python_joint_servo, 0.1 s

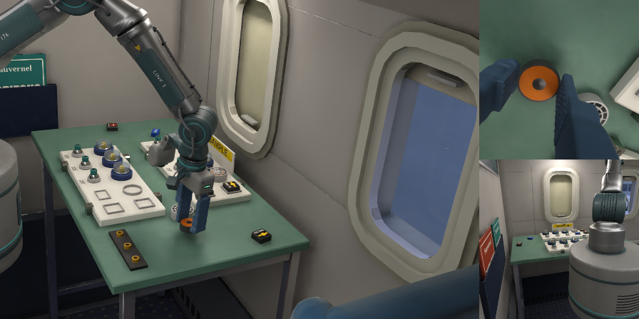R joints 34 46 97 7 43 -53, 502 -299 41, -3 12 -99, -24 96 12, 44. Torso joints 159. Base. Camera -18 -1403 755, 47 78 -41, 88 -47 9
arm.servo_j([0.599, 0.795, 1.688, 0.114, 0.751, -0.933])
arm.gripper.move(0.044)
torso.move(0.159)
base.move(0.000, 0.000, 0.000)

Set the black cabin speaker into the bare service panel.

arm.servo_j([0.524, 0.700, 1.824, 0.111, 0.730, -0.855])
arm.gripper.move(0.040)
